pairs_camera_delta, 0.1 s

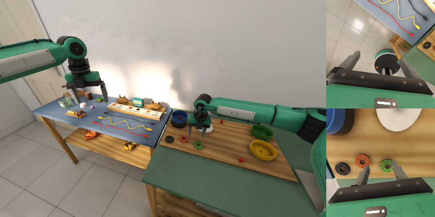R 189 144 688, 0 82 58, 98 10 -14, 62. L -314 -37 532, 0 83 56, 100 -5 8, 110. Base. Camera 584, 0 -83 -56

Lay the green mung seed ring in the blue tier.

R: position x=+13 y=+36 z=-11 rotation rx=-0.4 ry=+0.0 rz=+0.0 | L: position x=+0 y=+0 z=+0 rotation rx=+0.1 ry=+0.0 rz=+0.0 | base forward=+0 left=+0 turn_left=+0.0
